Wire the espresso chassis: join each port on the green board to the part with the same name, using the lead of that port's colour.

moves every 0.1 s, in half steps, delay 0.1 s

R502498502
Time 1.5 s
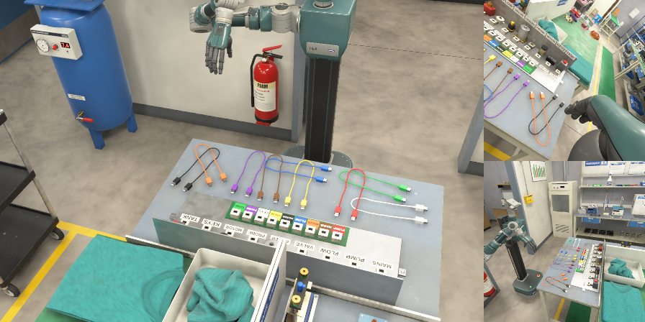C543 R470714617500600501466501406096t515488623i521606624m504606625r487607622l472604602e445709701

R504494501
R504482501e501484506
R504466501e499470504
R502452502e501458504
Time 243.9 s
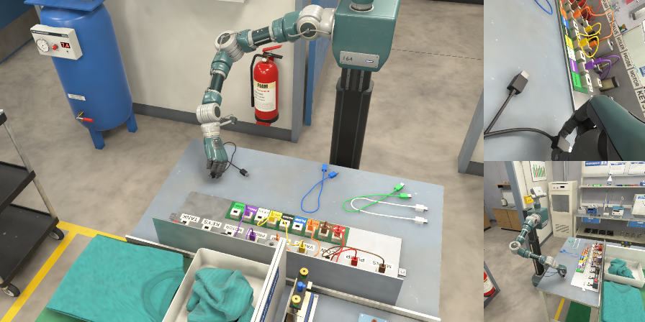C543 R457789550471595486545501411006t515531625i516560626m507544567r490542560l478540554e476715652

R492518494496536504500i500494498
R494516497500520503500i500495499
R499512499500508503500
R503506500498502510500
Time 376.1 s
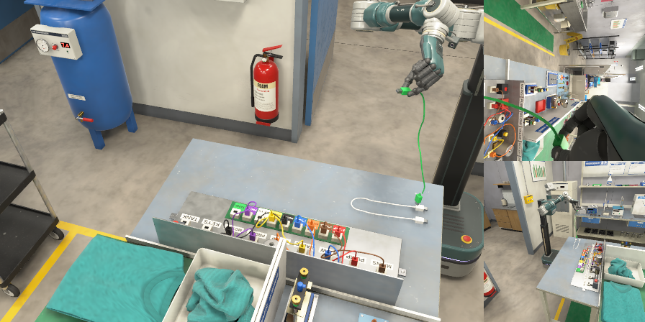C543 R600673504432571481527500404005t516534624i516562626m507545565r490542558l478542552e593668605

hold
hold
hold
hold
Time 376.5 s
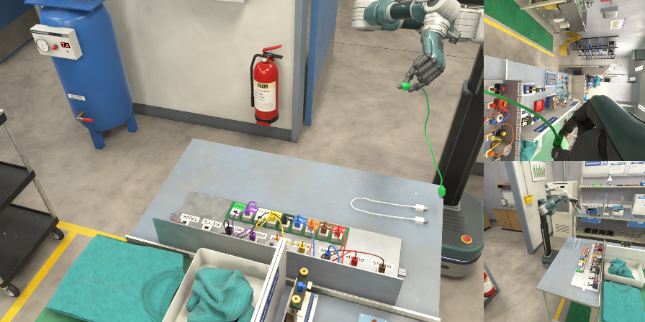C543 R599670505432571481527500404005t516534624i516562626m507545565r490542558l478542552e593667604

hold
hold
hold
hold
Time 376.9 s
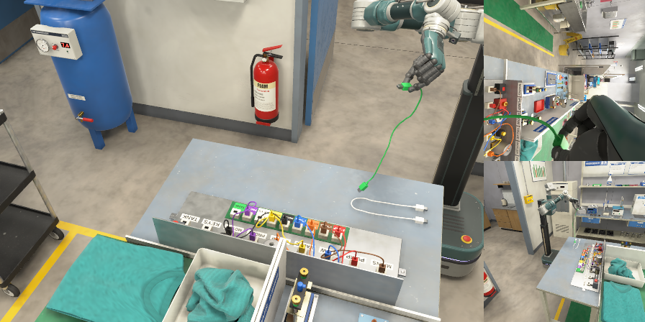C543 R599670505432571481527500404005t516534624i516562626m507545565r490542558l478542552e593667604

hold
hold
hold
hold
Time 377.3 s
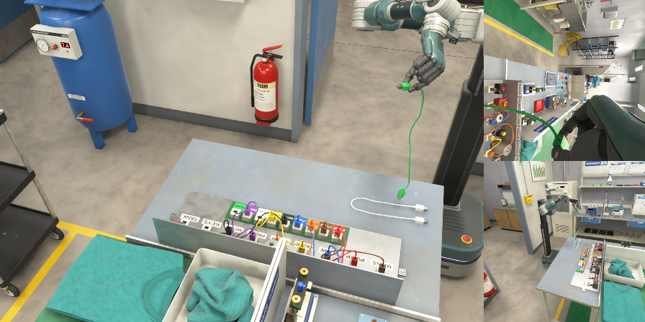C543 R599670505432571481527500404005t516534624i516562626m507545565r490542558l478542552e593667604

hold
hold
hold
hold
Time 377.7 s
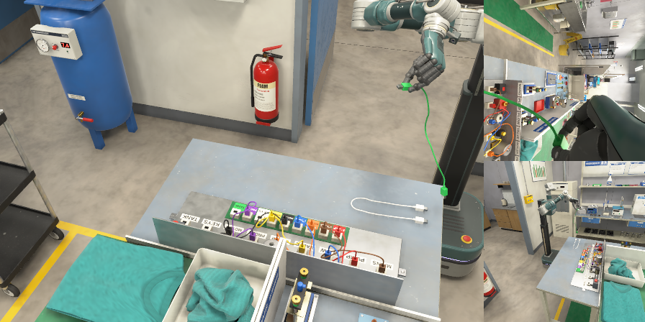C543 R599670505432571481527500404005t516534624i516562626m507545565r490542558l478542552e593667604

hold
hold
hold
hold
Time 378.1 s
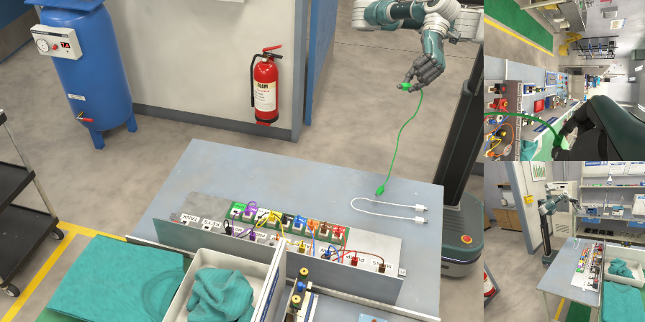C543 R599670505432571481527500404005t516534624i516562626m507545565r490542558l478542552e593667604

hold
hold
hold
hold
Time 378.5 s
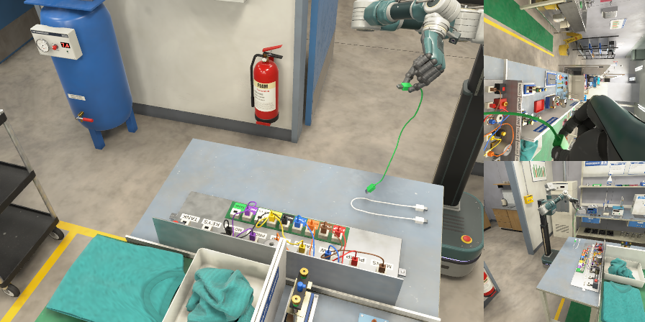C543 R599670505432571481527500404005t516534624i516562626m507545565r490542558l478542552e593667604

hold
hold
hold
hold
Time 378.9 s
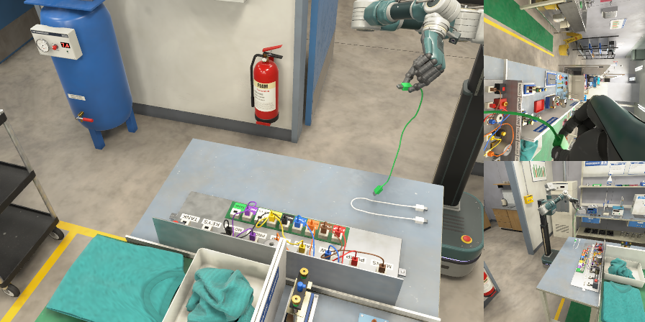C543 R599670505432571481527500404005t516534624i516562626m507545565r490542558l478542552e593667604

hold
hold
hold
hold
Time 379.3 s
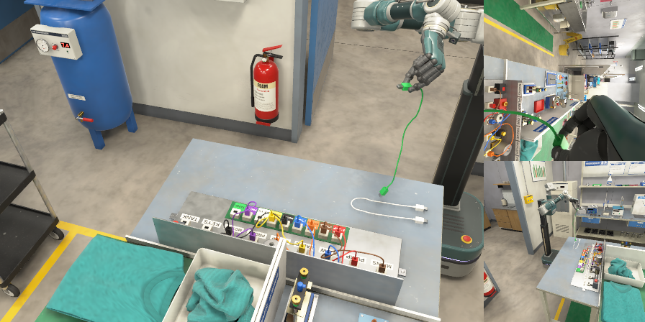C543 R599670505432571481527500404005t516534624i516562626m507545565r490542558l478542552e593667604

hold
hold
hold
hold
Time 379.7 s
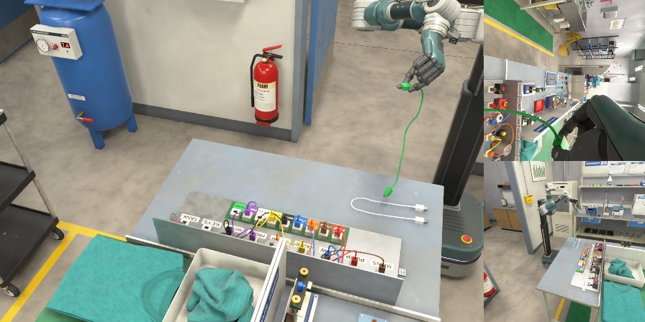C543 R599670505432571481527500404005t516534624i516562626m507545565r490542558l478542552e593667604

hold
hold
hold
hold
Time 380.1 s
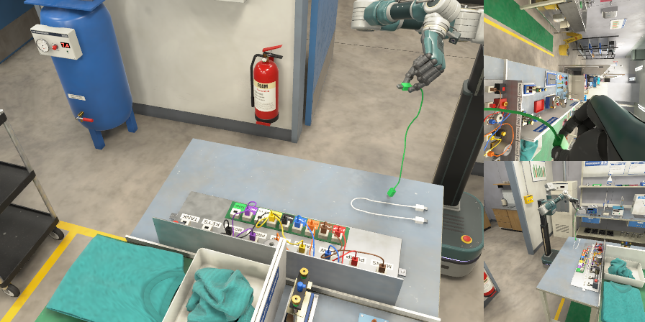C543 R599670505432571481527500404005t516534624i516562626m507545565r490542558l478542552e593667604

hold
hold
hold
hold
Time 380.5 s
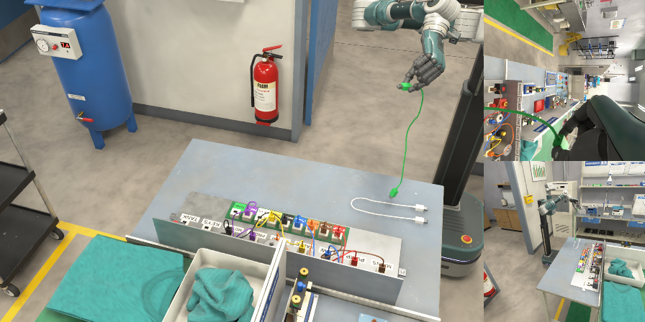C543 R599670505432571481527500404005t516534624i516562626m507545565r490542558l478542552e593667604

hold
hold
hold
hold
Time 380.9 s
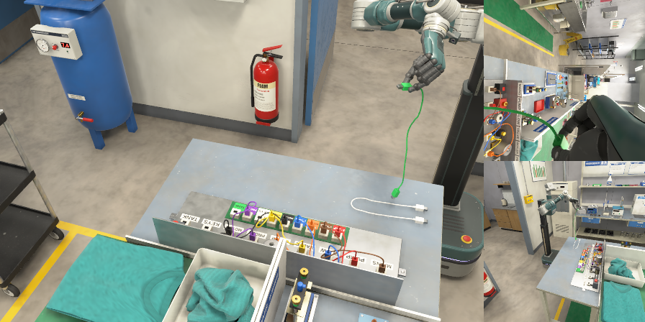C543 R599670505432571481527500404005t516534624i516562626m507545565r490542558l478542552e593667604

hold
hold
hold
hold
